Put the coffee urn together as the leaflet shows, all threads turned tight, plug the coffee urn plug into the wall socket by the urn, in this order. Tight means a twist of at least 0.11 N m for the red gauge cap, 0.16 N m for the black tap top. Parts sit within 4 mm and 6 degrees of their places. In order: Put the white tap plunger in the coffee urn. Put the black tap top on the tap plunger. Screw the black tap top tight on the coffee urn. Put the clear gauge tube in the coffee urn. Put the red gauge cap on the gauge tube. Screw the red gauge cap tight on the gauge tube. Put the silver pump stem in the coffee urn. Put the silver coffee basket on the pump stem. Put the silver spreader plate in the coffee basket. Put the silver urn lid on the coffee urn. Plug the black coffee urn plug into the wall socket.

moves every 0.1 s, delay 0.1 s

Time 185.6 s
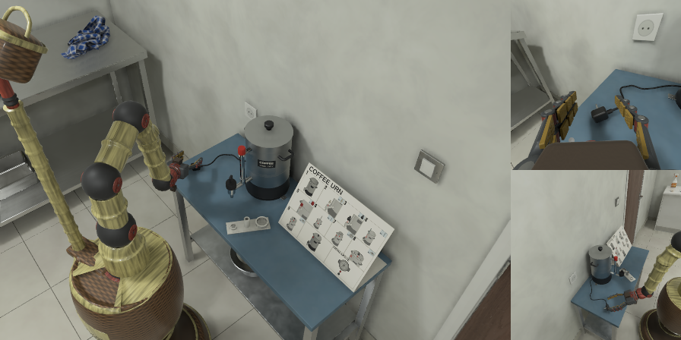C546 R429865620527541587596500471080e402736534

R506523487500490500500
R506524487501489500486
R505520493501492500500
R504515500500495500500
R503508509500498500500
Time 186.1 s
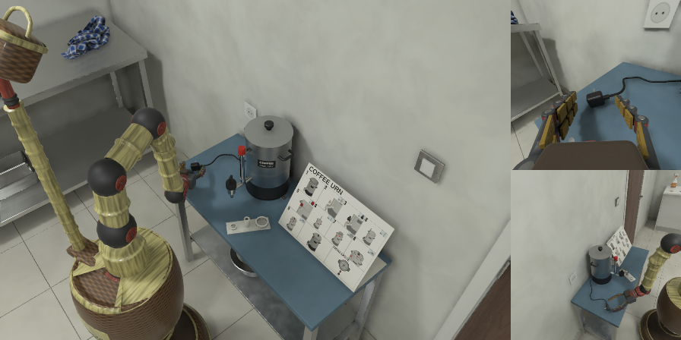C546 R432877616513541590599500486079e414745537

R502506511
R501502507
R501499502
hold
R500498499500500500460
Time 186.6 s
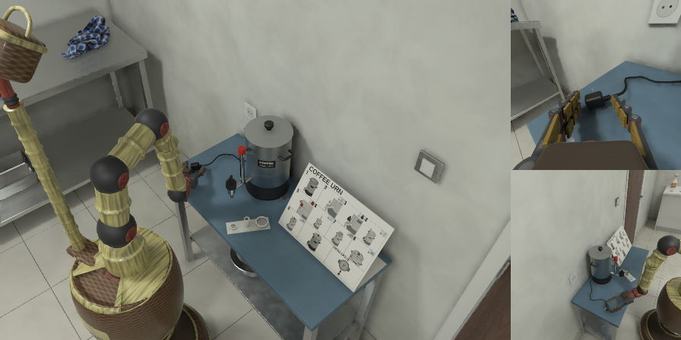C546 R432879620512541591599500487066e416748540

R500498499500500500460
R500499499500500500460
hold
hold
R500498499500500500460
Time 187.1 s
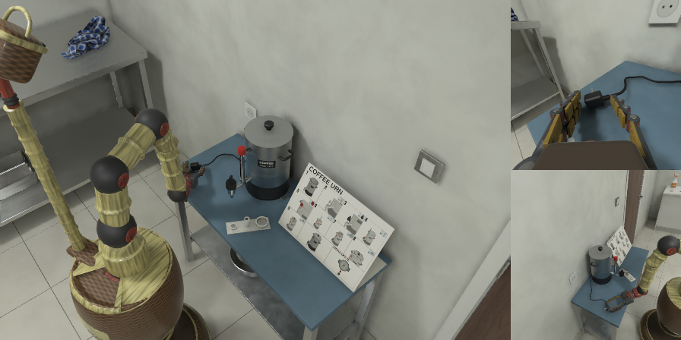C546 R432880620512541590599500487059e416748540

R500498499500500500460
R500498499500500500460
R501498499500500500490
R501498499501500500490
R500498499501500500490
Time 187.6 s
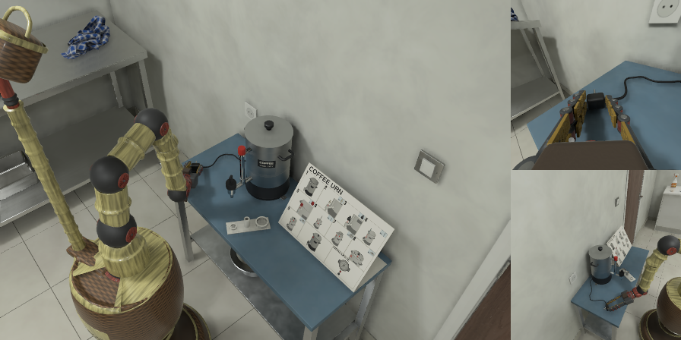C546 R433880620512541590599500487040e415748540

hold
hold
hold
hold
hold
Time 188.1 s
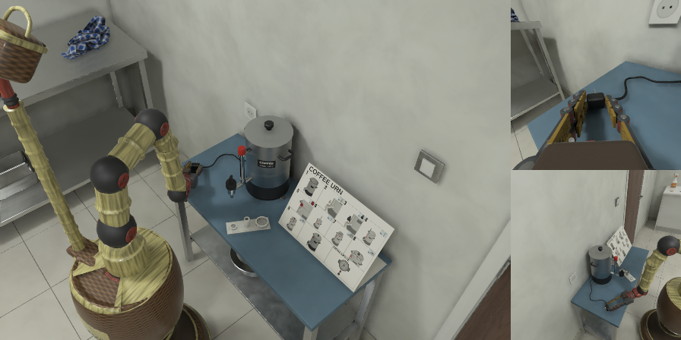C546 R432880620512541591599500487040e416748540

R501487498
R503475500501502502500
R511463507504507510500
R521460514508513518500
R532460522513517526500
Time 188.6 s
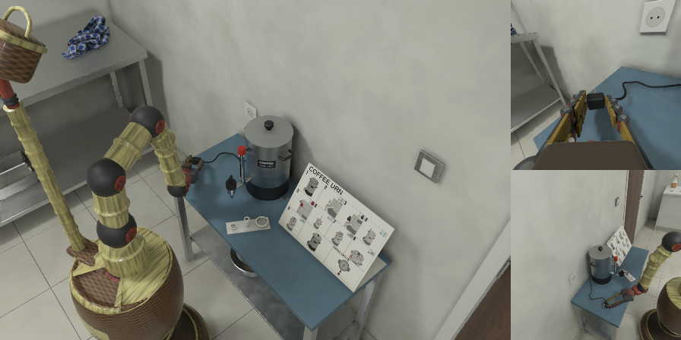C546 R435869622515538591598510480039e414742536

R537465526516520530500
R539469527518520533500
R537472526520519534500
R537474526521517534500
R538476526522516534500
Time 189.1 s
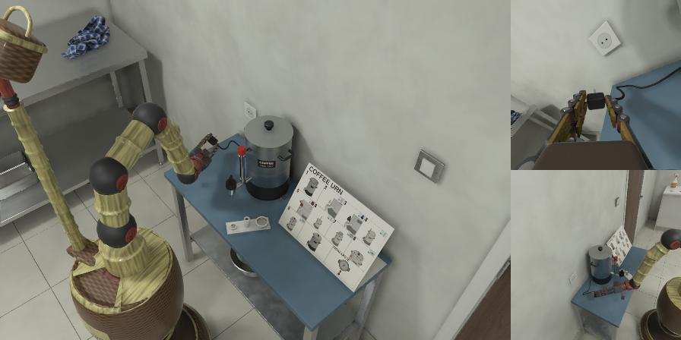C546 R454853636529522593565567464039e416740537

R540477527524514534500
R542478528524512533500
R542480530522510529500
R541482530519508524500
R533489524513505515500
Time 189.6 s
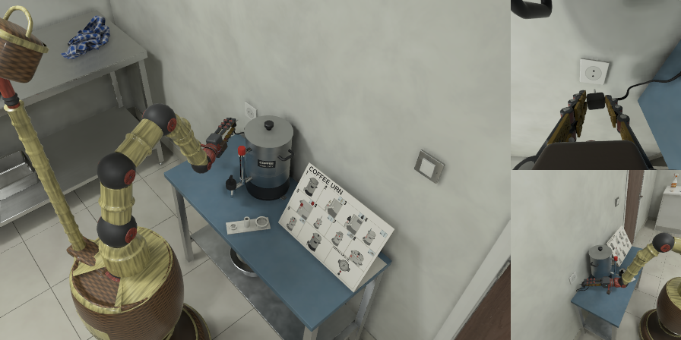C546 R476843651542504591510599491039e422746544

R524494517506503506500
R512498507502502502500
hold
hold
R500498499500500499500
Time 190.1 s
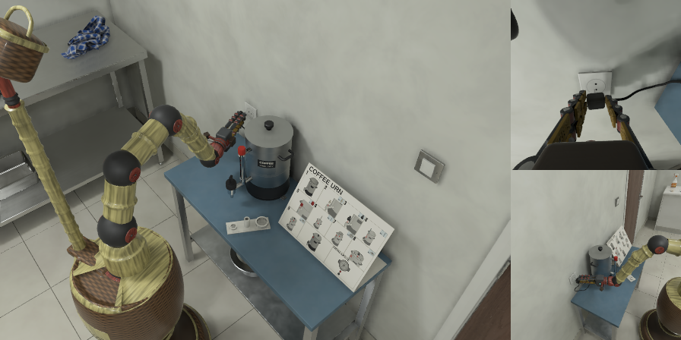C546 R485841657545501589499600500039e425751548

hold
R503499500
R508499500
R511499501
R510498503
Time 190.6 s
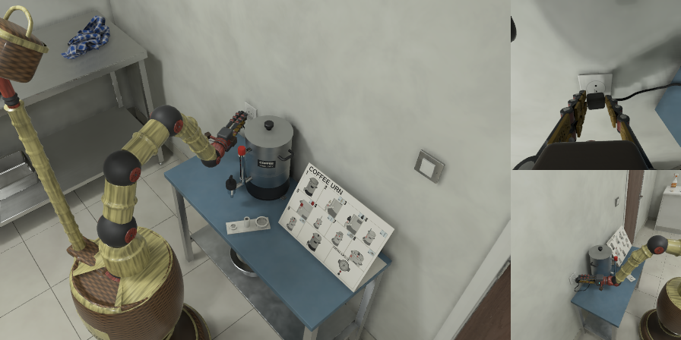C546 R487841658545500589500600500039e426751548

R508498504
R507498505
R506497504
R504496502
hold
